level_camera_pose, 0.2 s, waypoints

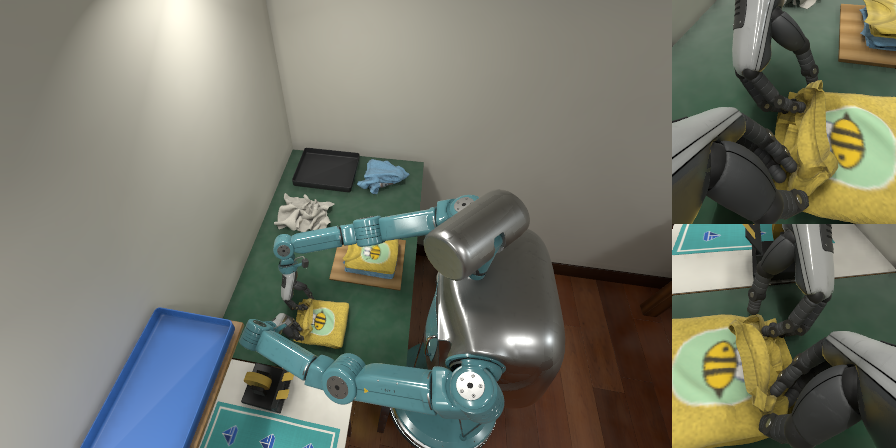R -160 1162 580, 60 79 -12, -63 37 -68, 20, tips 15 29 124, 22 64 126, 4 64 125. L -181 1161 467, 60 79 -11, 33 -38 -86, 20, tips 15 -30 124, 21 -65 125, 4 -65 125. Base. Camera 1195, -4 78 62, 100 5 0
R460790395560579488437537432020t500500500i500500500m500500500 L455790367560579489533462414020t500500500i500500500m500500500 B500500500

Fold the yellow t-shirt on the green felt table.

R458790395560579488437537432026t500497500i499503500m500503500 L453790367560579489533462414026t500504500i500497500m500497500
